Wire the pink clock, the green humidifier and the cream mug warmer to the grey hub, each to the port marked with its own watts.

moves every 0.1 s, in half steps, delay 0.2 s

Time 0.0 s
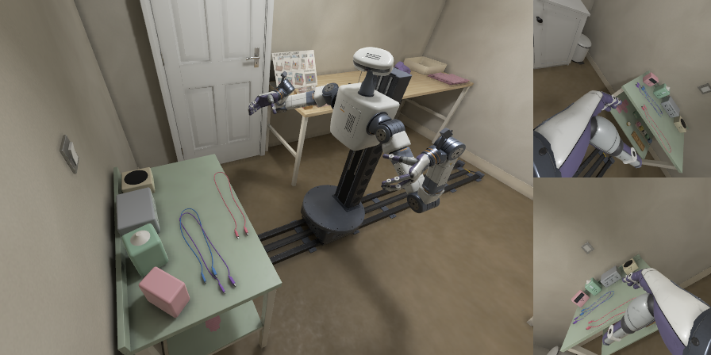C542 R508637523490531406400498510096t515488623i521606624m504606625r487607622l472604602e539677629 L618636415412531535523464590096t515512623i521394624m504394625r487393622l472396602e689692433

hold
R500494500 L500494500
R500482500e500482500 L500482500e500482500
R500464500e500464500 L500466500e500466500
R500452500e499454498 L500452500e501454497
R500450500e496452497 L501448502e501450493
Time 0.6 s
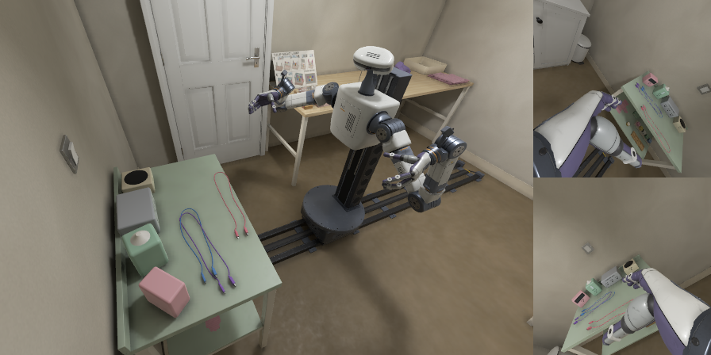C542 R508633523490531406400498509096t515488623i521606624m504606625r487607622l472604602e538673629 L618632415412531535523464590096t515512623i521394624m504394625r487393622l472396602e689687433

R500456500e499456498 L500456500e501456497
R500460500e500460500 L500460500e500460500
R500462500e501462502 L500462500e499462503
R500464500e504462503 L500464500e500464504
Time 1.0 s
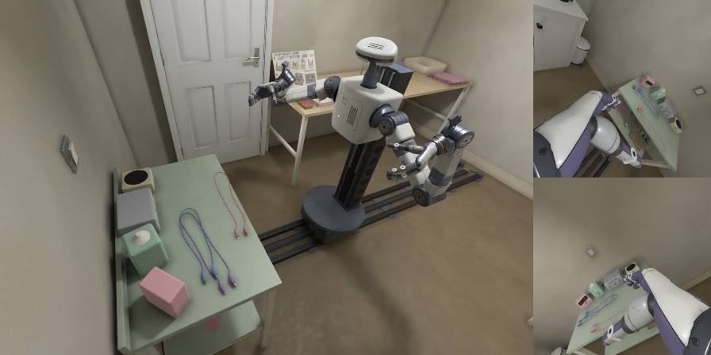C542 R508623523491531406400498509096t515488623i521606624m504606625r487607622l472604602e538664628 L618622415412531535523464590096t515512623i521394624m504394625r487393622l472396602e689678432

R500476500e507472505 L500476500e498476510
Le499490507
hold
hold
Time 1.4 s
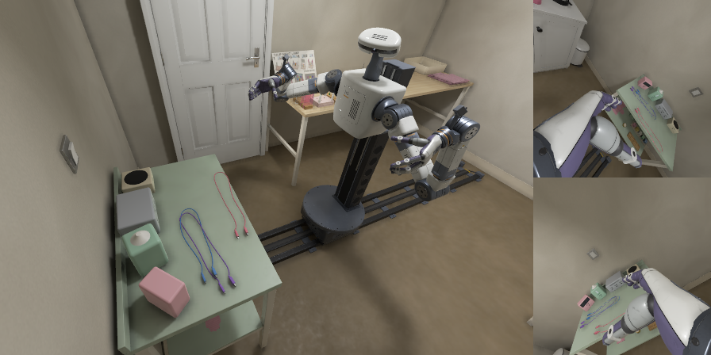C542 R508618523490531406400498510096t515488623i521606624m504606625r487607622l472604602e539658629 L618617416412531535523464590096t515512623i521394624m504394625r487393622l472396602e689672433

hold
hold
B501500501
B506500503
B515500506
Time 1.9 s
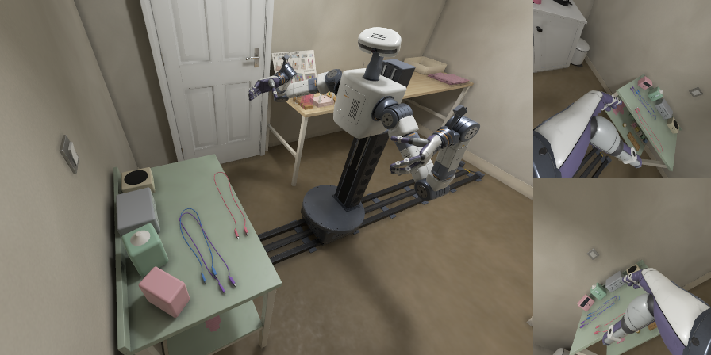C542 R508618523490531406400498509096t515488623i521606624m504606625r487607622l472604602e538658628 L618617415412531535523464590096t515512623i521394624m504394625r487393622l472396602e689672433

B525500510
B533500513
B540499516
B548499520
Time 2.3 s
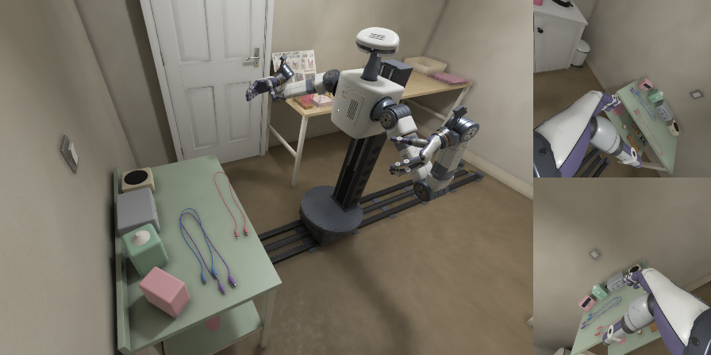C542 R502617516493531405400498507096t515488623i521606624m504606625r487607622l472604602e528658621 L615616412411531533521464591096t515512623i521394624m504394625r487393622l472396602e683672430

B554499523
R496502497 B559497524
B563495526
B565494527
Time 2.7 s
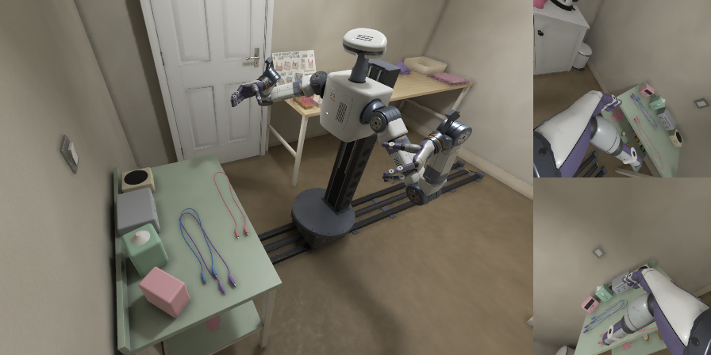C542 R485617498499531405400498501096t515488623i521606624m504606625r487607622l472604602e502658604 L604617401409531527516464592096t515512623i521394624m504394625r487393622l472396602e670672424

B567492528
B568491529
B567490529
B564488528
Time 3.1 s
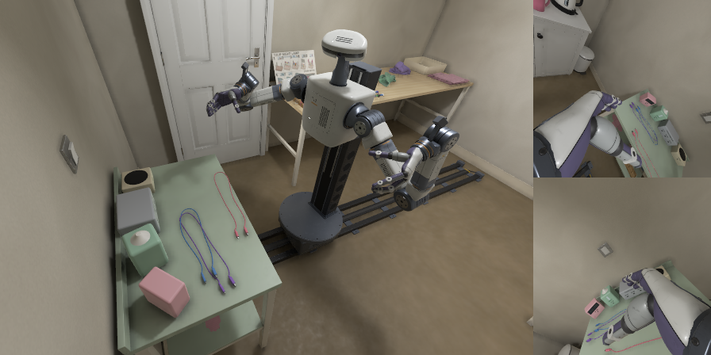C542 R462617475507531405400498493096t515488623i521606624m504606625r487607622l472604602e470658581 L589617388407531520508464593096t515512623i521394624m504394625r487393622l472396602e653672416

B562488527
B558487525
B552486523
B546488521
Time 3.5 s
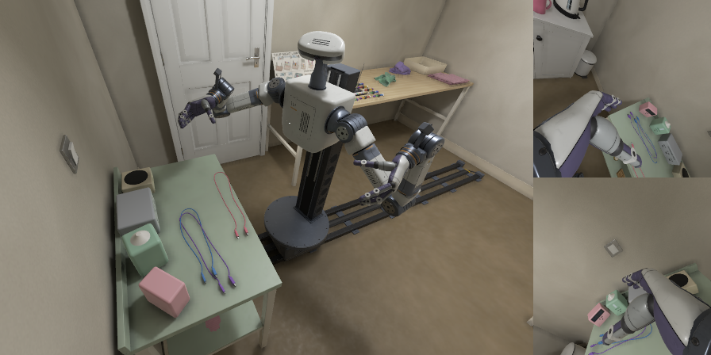C542 R441618452515531406401498484096t515488623i521606624m504606625r487607622l472604602e441658560 L575617376406531512500464593096t515512623i521394624m504394625r487393622l472396602e636672410

B540489518
B533490515
B525492511
B517494508
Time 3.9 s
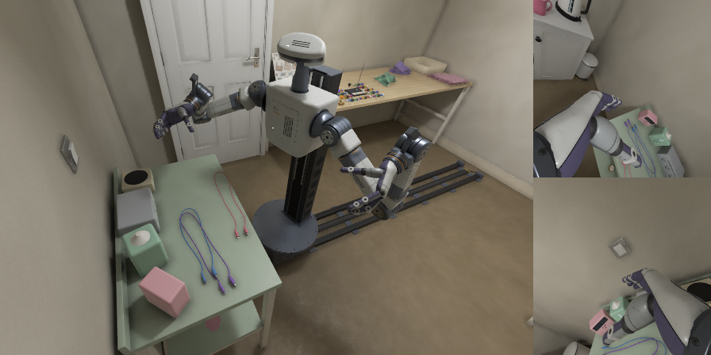C542 R427618435520532407402498478096t515488623i521606624m504606625r487607622l472604602e421658544 L565617368405531506494464593096t515512623i521394624m504394625r487393622l472396602e625672406

B510497505
hold
hold
hold
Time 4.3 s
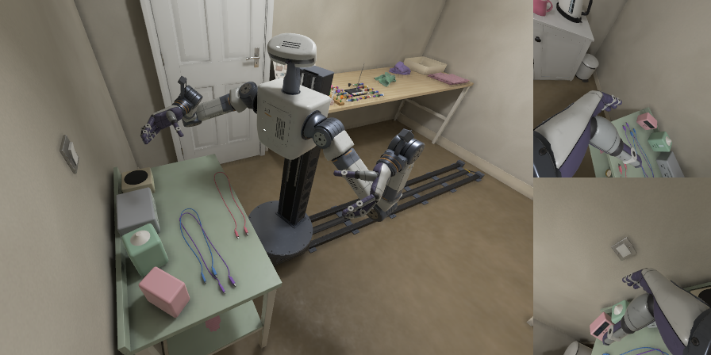C542 R422618430522531408403499476096t515488623i521606624m504606625r487607622l472604602e416658540 L561617365405531504492464593096t515512623i521394624m504394625r487393622l472396602e622672405

hold
hold
hold
hold
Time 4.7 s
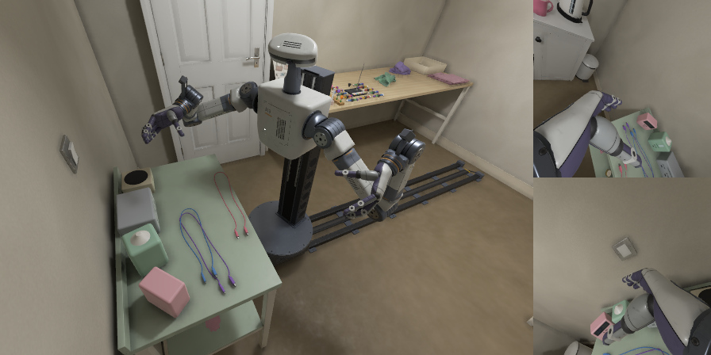C542 R422618430522531408403498476096t515488623i521606624m504606625r487607622l472604602e416658540 L562617366405531504492464593096t515512623i521394624m504394625r487393622l472396602e622672405

hold
Lt504498501i500498499
Lt531479502i501490496m500493499r500498499
Lt555449491i503474485m500482496r499488496l498496498
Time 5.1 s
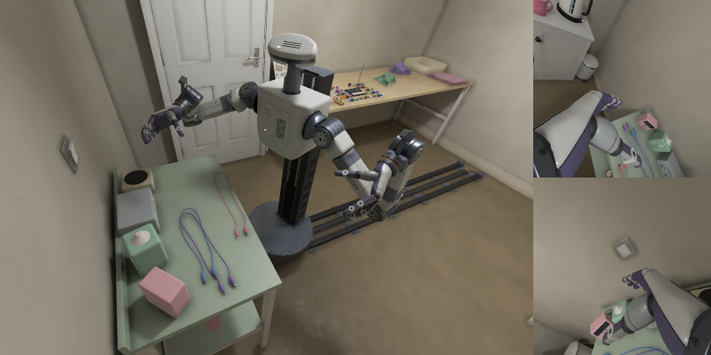C542 R422618430522531408403498476096t515488623i521606624m504606625r487607622l472604602e416658540 L562617365405531504492464593096t516512623i521394624m504394625r487393622l472396602e622672405

Lt553422471i505467477m500469489r497480491l494491493
Lt518413455i505473478m500464480r496469480l490485487
Lt488434461i503483483m500477485r496476483l491485485
Li501493492m500488490r498487489
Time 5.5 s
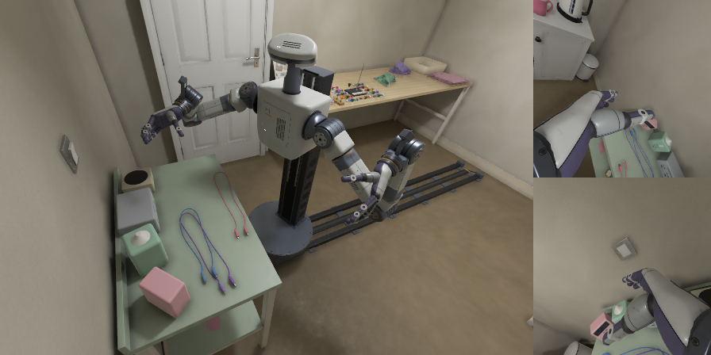C542 R422618430522531408403498476096t515488623i521606624m504606625r487607622l472604602e416658540 L562617365405531504492464593056t580434597i525364606m504361614r485371611l467389597e622672405

Lt490489493l497497496
Lt493500503i501507506m500513510r500505505l499498498
Lt491509512i502516513m501571520r503549521l501519512
Lt484515516i503522516m501605486r506594501l510560510
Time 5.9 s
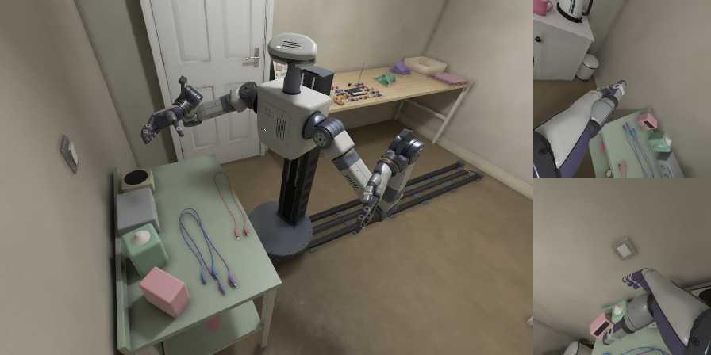C542 R422618430522531408403498476096t515488623i521606624m504606625r487607622l472604602e416658540 L562617365405531504492464593028t560400577i526362603m504353608r483359602l461381591e622672405

Lt477518512i502517511m501586449r507592454l516579479
Lt481510505i501509504m500537443r504550438l512557452
Lt490506502l508519457
Lt497503500i500502500l503500481
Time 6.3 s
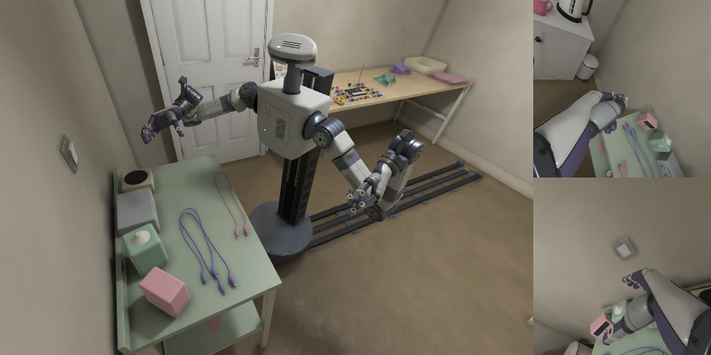C542 R422618430522531408403498476096t515488623i521606624m504606625r487607622l472604602e416658540 L562617365405531504492464593000t535418594i529387621m505460574r490463572l476463575e622672405

Lt499503502i500501500m500500496r500500497l501499494
Rm500499500 Lt500503501i500498499
Ri498500500m500488501r500494501l500499500
Ri496500500m500457488r500467498l502482507 Lt500501499i501496498
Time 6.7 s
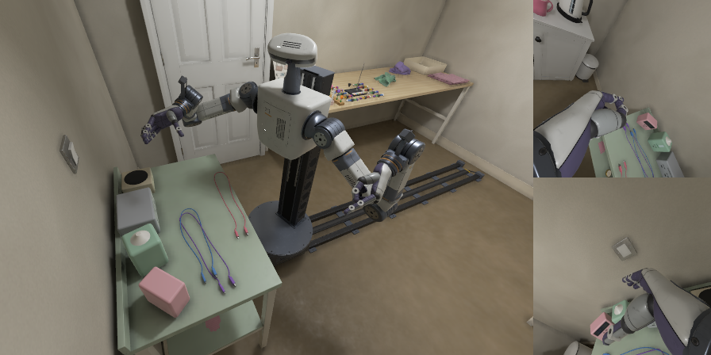C542 R422618430522531408403498476096t515488623i521606624m504606625r487607622l472604602e416658540 L562617365405531504492464593000t533421595i528393624m505460564r490463559l478463555e622672405

Ri495500500m502442464r502439474l505451500
Rm502458455r502446453l507438474
Ri498500500m502482466r504471452l505458454
Rr502493474l503487462
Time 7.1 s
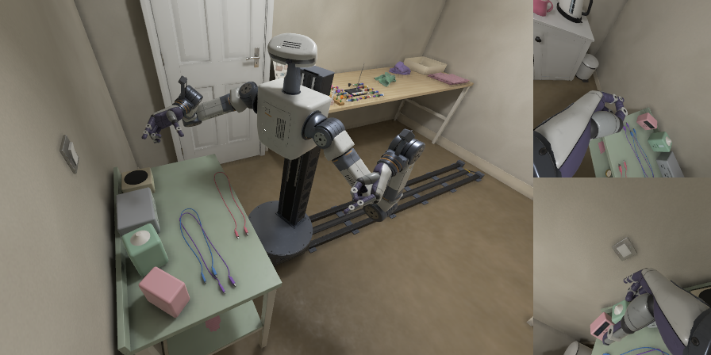C542 R422618430522531408403498476073t515488623i516605624m505548592r489546596l475553601e416658540 L562617365405531504492464593000t533422594i529393624m505460563r490463559l478463554e622672405

Rm500498493r500499492l501500483
Rr500500495l501500494
R505502493t500510501i500490501r500501496l500500496 L484500499495502498500
R514506479503498501500t500512501i500489501 L454500499487508496500
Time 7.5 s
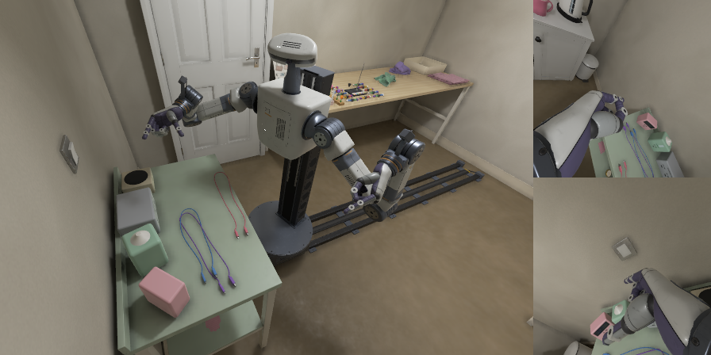C542 R422618430522531408403498476072t515488623i515605624m506543575r490540569l479539562e416658540 L562617365405531504492464593000t533422594i529393624m505460563r490463559l478463554e622672405

R523516466t500514501i500486501l500500499 L427500498478514493500
R528528454505498502500t500512500i500487500 L415500497473516492500
R532538449507496501500t500513500i500487500 L413498498469518492500
R536546447508494503500t500512500i500488500 L417498501469520492500
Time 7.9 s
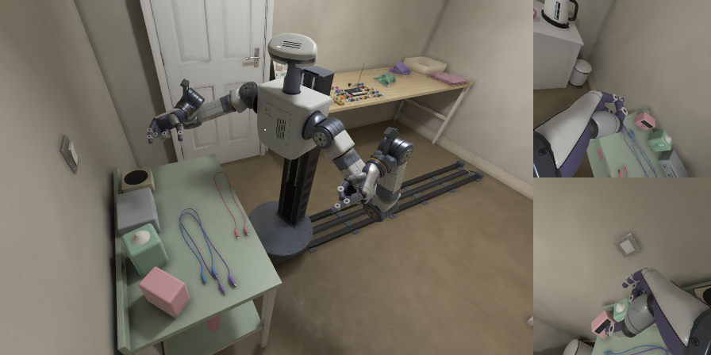C542 R426621424523534409403498475047t515504625i515588625m506543575r490540567l479539560e416659533 L549617365407536507499478597000t533422594i529393624m505460563r490463559l478463554e622671403

R536552447508494503500t500512500i500488500 L423498500469520492500
R534554448510494502500t500510500i500488500 L427498498469518492500
R532556449511494503500t500509500i500488500 L429500499469518492500
R532558449511494503500t500509500i500490500 L432500499469518492500
